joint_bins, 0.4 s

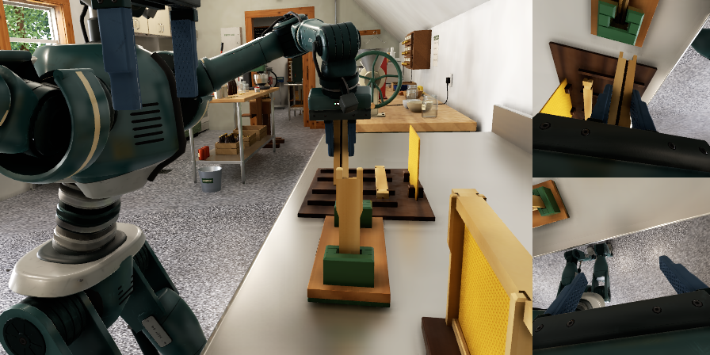R joints 163 72 -124 113 -56 116 -137, 298 -353 1206, -1 0 -100, -1 -100 0, 110. L joints 114 26 -105 101 -76 100 -19, 431 140 1055, 1 32 -95, -100 -1 -1, 27. Torso joints 395. Base. Camera 478 -732 1224, -22 94 -25, 98 21 -4

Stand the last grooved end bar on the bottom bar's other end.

128 128 128 128 128 128 128 255 149 56 82 77 150 139 120 40 128 128 128 128
